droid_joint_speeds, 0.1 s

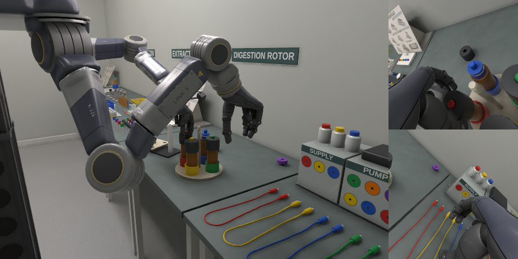R joints 71 43 -43 106 50 -97 -11, 452 -381 1033, 0 0 -100, 99 15 0, 57, tips 15 10 124, 24 83 125, 6 83 125, -10 40 66, -21 39 60. L joints -4 88 -113 77 64 -90 131, 499 -5 924, 0 0 -100, -73 -69 1, 57, tips 15 -11 124, 24 -82 125, 6 -83 125, -10 -40 64, -21 -39 58. Torso joints 631. Base. Camera 27 -891 1245, 48 83 -29, 87 -50 -1

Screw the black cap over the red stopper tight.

[0.13, -0.40, -0.18, 0.01, -0.25, 0.25, -0.25, 0.41, 0.000, 0.000, 0.000, 0.000, 0.000, 0.000, 0.000, 0.000, 0.000, 0.000, 0.000, 0.000, 0.000, 0.000, 0.000, -0.47, -0.51, 0.19, -1.33, 0.55, -0.51, 1.11, 0.41, 0.000, 0.000, 0.000, 0.000, 0.000, 0.000, 0.000, 0.000, 0.000, 0.007, 0.004, 0.013, 0.000, 0.000, 0.000, 0.133, 0.000, 0.000, 0.00]
